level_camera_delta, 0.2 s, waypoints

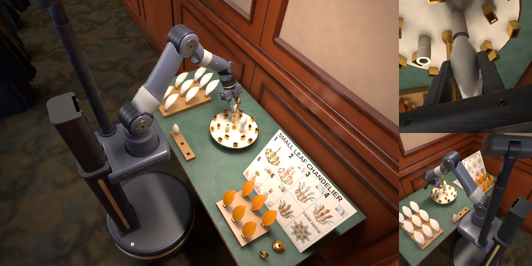R 198 963 944, 29 88 -38, 78 0 62, 33. Base. Camera 1096, 1 78 63, 100 -1 0

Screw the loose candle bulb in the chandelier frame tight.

R502502499500591499487 B500500500
